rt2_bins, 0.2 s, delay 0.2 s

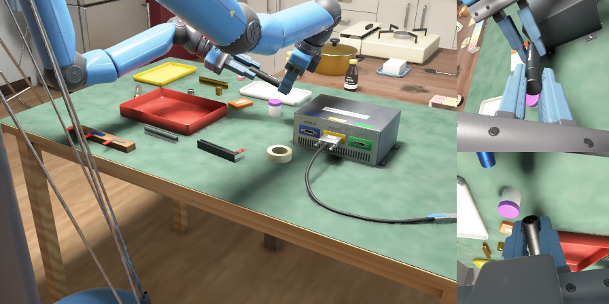R 635 35 105, -13 42 -90, -79 -59 -16, 19. L 578 101 141, 60 -69 -41, -71 -22 -66, 19. Base. Camera -174 -927 541, 49 75 -45, 84 -55 0

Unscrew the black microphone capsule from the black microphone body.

0 128 128 128 128 128 128 255 127 129 128 77 194 157 255 128 128 128
